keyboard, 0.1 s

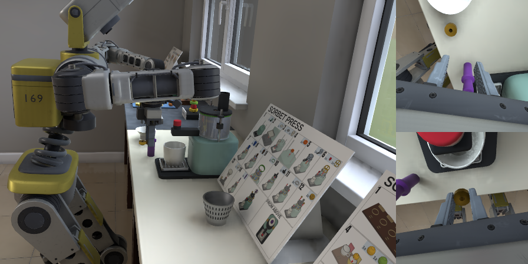R -129 395 1117, 0 100 0, 30 0 -95, 26. L -156 389 1328, -3 99 -16, 98 0 -18, 46. Base. Camera 497, 2 30 95, 100 -8 0

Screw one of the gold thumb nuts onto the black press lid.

R> d9 r21 s1 q1 x9 L> a10 f17 w9 q2
